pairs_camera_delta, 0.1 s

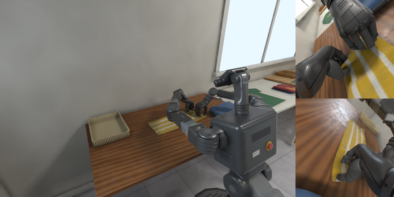R 451 143 1283, -3 92 39, -92 13 -38, 37, tips 15 5 124, 21 55 126, 4 60 126, -13 57 122, -28 58 110. L 376 112 1365, 9 90 43, -91 25 -34, 19, tips 15 -29 124, 21 -65 125, 4 -61 125, -12 -61 122, -28 -65 109. Base. Camera 701, -5 -91 -41

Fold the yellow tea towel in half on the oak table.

R: position x=-3 y=+9 z=+2 rotation rx=-1.2 ry=-1.3 rz=+1.7 grip=-19 thumb thumb_x=+0 thumb_y=+7 thumb_z=+0 index index_x=+0 index_y=-6 index_z=-1 middle middle_x=+0 middle_y=-6 middle_z=-1 ring ring_x=+0 ring_y=-6 ring_z=+0 little little_x=+0 little_y=-6 little_z=+0 | L: position x=-4 y=+4 z=-1 rotation rx=+0.2 ry=+0.4 rz=-0.9 grip=-6 thumb thumb_x=+0 thumb_y=-2 thumb_z=+1 index index_x=+0 index_y=+5 index_z=+0 middle middle_x=+0 middle_y=+5 middle_z=+0 ring ring_x=+0 ring_y=+6 ring_z=+0 little little_x=+1 little_y=+6 little_z=+0 | base forward=+0 left=+0 turn_left=+0.0
